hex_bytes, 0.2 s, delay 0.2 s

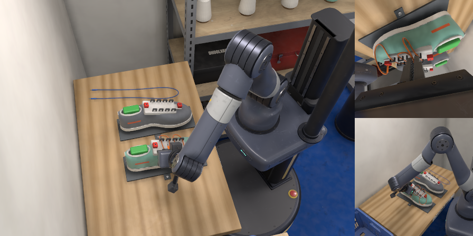R -27 1095 613, -23 75 62, -97 -15 -18, 5. Base. Camera 1239, 0 83 56, 100 0 0

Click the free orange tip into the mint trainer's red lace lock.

7818487939B7AB0662F22800800800
